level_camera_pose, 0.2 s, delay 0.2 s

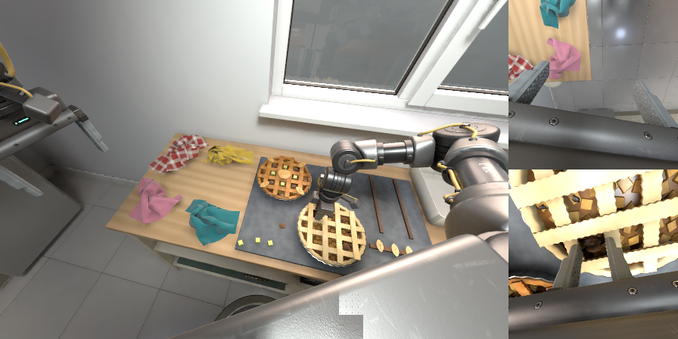R 245 667 344, 0 100 0, -24 0 -97, 32. L -337 262 229, 0 100 1, -49 0 -87, 110. Base. Head -16 50. Camera 731, 0 77 64, 100 0 0
R561667336500600500476500403032 L416566307500600501451500413110 B500500500 E500500

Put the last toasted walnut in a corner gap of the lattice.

R560662336500600500481500402032 E500499
